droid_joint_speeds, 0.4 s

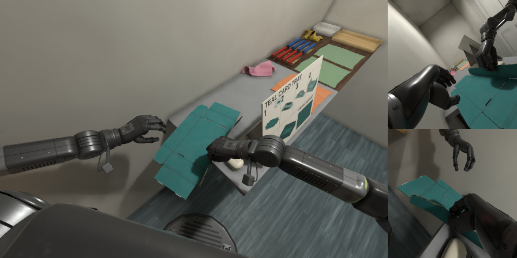R joints 51 39 -79 113 61 -38 -7, 357 12 853, 6 22 -97, 24 94 23, 0, tips 16 43 122, 22 55 125, 4 55 124, -12 55 121, -27 54 109. L joints -15 81 -22 123 37 16 21, 364 225 932, 46 -49 -74, -51 54 -67, 31, tips 15 -24 124, 21 -69 126, 4 -70 125, -12 -70 122, -28 -72 109. Torso joints 328. Base. Head 14 52. Camera 72 20 1411, 58 15 -80, 24 -97 0

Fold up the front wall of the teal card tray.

[0.13, 0.10, -0.08, -0.13, 0.73, 0.02, -0.83, 1.00, 0.000, 0.000, 0.000, 0.000, 0.000, 0.000, 0.000, 0.000, 0.000, 0.000, 0.000, 0.000, 0.000, 0.000, 0.000, 0.00, 0.00, 0.00, 0.00, 0.00, 0.00, 0.00, 0.68, 0.000, 0.000, 0.000, 0.000, 0.000, 0.000, 0.000, 0.000, 0.000, 0.000, 0.000, 0.000, 0.000, 0.000, 0.000, 0.000, 0.000, 0.000, 0.000, 0.00, 0.00]
